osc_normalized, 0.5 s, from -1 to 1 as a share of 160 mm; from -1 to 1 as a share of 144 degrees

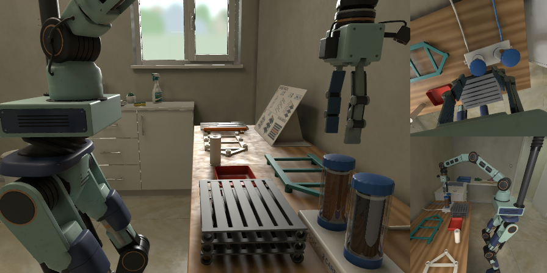R 625 -245 245, -1 1 -100, -4 -100 -1, 76. Base. Camera 351 -767 354, 2 97 -23, 100 -3 -1

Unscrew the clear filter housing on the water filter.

[0.022, 0.003, -0.341, 0.000, 0.001, -0.037, -0.10, 0.000, 0.000, 0.000]
